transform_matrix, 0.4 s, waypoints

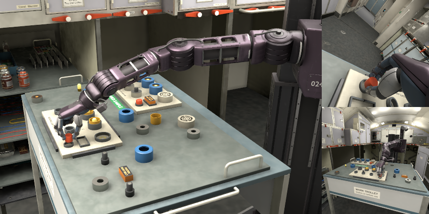R 343 -782 863, 4 -15 -99, 28 -95 16, 17, tips 12 21 105, 20 50 106, 5 52 105, -8 36 47, -18 35 43. Base. Camera 1361 -347 1438, -90 -13 -41, -15 99 0
matrix: 0.959 0.281 0.043 0.343 0.284 -0.947 -0.149 -0.782 -0.001 0.155 -0.988 0.863; gripper: 0.017; thumb: 0.012 0.021 0.105; index: 0.020 0.050 0.106; middle: 0.005 0.052 0.105; ring: -0.008 0.036 0.047; little: -0.018 0.035 0.043
base: 0.000 0.000 0.000

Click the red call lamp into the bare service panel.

matrix: 0.959 0.279 0.056 0.344 0.284 -0.951 -0.120 -0.783 0.020 0.131 -0.991 0.859; gripper: 0.002; thumb: 0.014 0.035 0.101; index: 0.019 0.042 0.104; middle: 0.005 0.047 0.103; ring: -0.008 0.036 0.046; little: -0.018 0.034 0.043
